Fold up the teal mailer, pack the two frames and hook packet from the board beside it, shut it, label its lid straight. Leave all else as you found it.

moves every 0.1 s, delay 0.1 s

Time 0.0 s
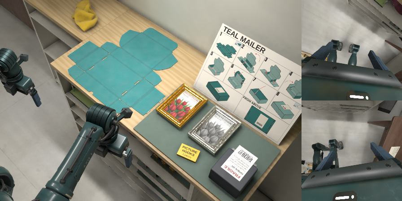C554 R468726360500600499590500456110e434681294 L379751435500600500590500455110e307708452

hold
R500498500 L500498500
R500492500e500492500 L500492500e500492500
R500484500e500483500 L500484500e500483500
R500477500e500478500 L500477500e500477500
R500473500e499477501 L500473500e500476499
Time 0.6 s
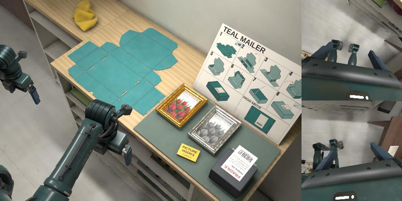C554 R468721360500600499590500456110e434678294 L379746435500600500590500455110e307704452

R500475500e499478501 L500475500e500478499
R500480500e500480500 L500480500e500481500
R500481500e500481500 L500481500e500481500
R500481500e500481500 L500481500e500480500
R500482500e500481500 L500482500e500481500
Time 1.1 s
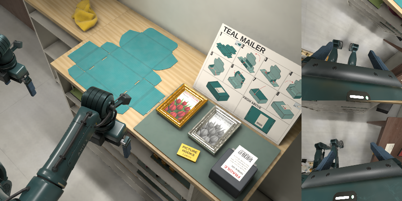C554 R468708360500600499590500456110e434666294 L379734435500600500590500455110e307692452

R500482500e501481500 L500482500e500482500
R500484500e501481499 L500484500e500482501
R500489500e501484498 L500489500e500485501
hold
L500500500
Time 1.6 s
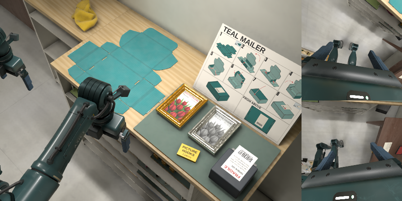C554 R468700360500600499590500456110e434656294 L379726435500600500590500455110e307682452

hold
hold
hold
B502499499
B509497494
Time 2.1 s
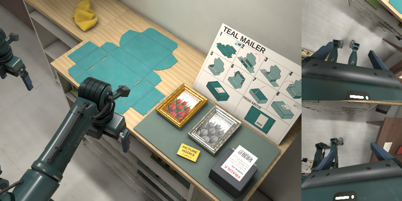C554 R468700360500600499590500456110e434656294 L379726435500600500590500455110e307682452

B520493487
B533488480
B543484474
B551481468
B557478464
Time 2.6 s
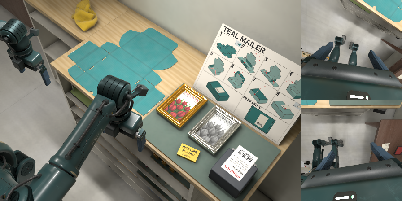C554 R481700362500600499586500450110e441656297 L397726442500600500586500450110e323682462

B560477463
B560477463
B557478464
B552480467
B544483471
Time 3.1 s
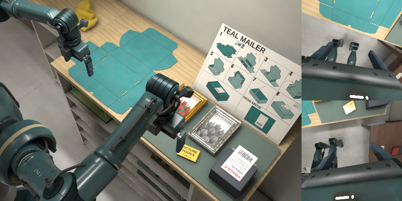C554 R510701362500600500578500437110e463656304 L439726454500600500578500437110e373682486

B535487477
B524491485
B512496493
hold
hold
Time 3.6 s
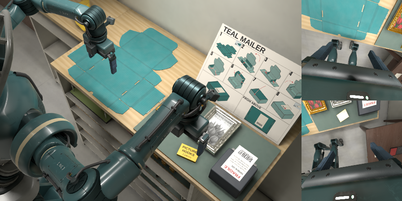C554 R520701361499600500575500433110e470656306 L454726456500600500575500433110e389682492

hold
hold
hold
hold
R499500503502500500460 L499502503500500500460
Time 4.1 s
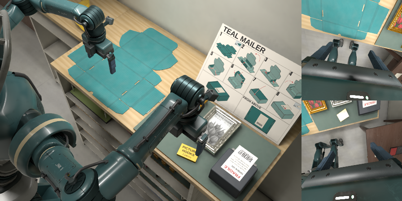C554 R519700361500600500575500434110e469656306 L453726456500600500575500433110e388682491

R498503518514499500460 L498512520500501499460
R496506534528498500460 L496523538501501498460
R494507541534497500463 L495529546501501498463
R491508543534495501500e506546478 L495529547501502498500
R487513548528487505500 L495528547500502498500
